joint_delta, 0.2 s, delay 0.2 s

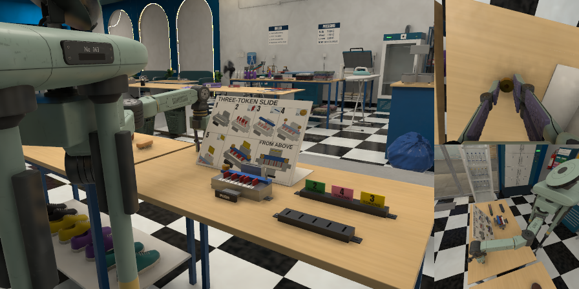R joints -19 100 92 51 81 95 -19, 896 -74 25, 0 0 -100, -22 -98 0, 25. Torso joints 573. Base. Camera -450 -497 415, 94 24 -26, 25 -97 -3

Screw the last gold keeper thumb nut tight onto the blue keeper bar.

R513544483465482547516475 B500500500
